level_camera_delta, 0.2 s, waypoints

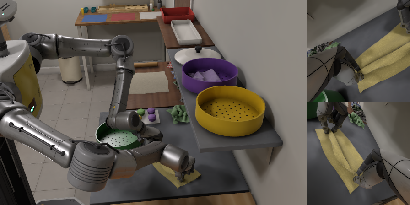R 90 903 852, 1 100 0, 46 0 89, 0, tips 17 43 133, 18 59 134, 7 47 70, -11 45 63. L -21 903 1015, 0 100 0, -84 0 -54, 0, tips 17 -44 133, 18 -60 134, 7 -48 70, -11 -46 62. Base. Camera 919, -1 54 84, 100 3 0

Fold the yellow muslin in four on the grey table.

R498501496500500500508t498491501i498509501m499499509r500498508 L496502498500500500508t498511501i499492501m500500506r500501506 B500500500
